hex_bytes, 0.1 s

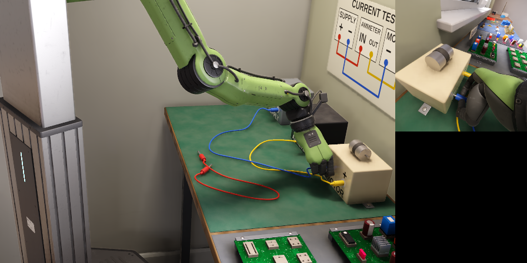R 364 634 1103, 28 92 27, 27 20 -94, 2, tips 15 34 106, 18 57 108, 7 45 63, -10 43 56. Base. Camera 670, 2 43 90, 100 -4 0

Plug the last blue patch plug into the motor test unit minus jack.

808802803800800800FFF800800800800800800800800800800800800800800800
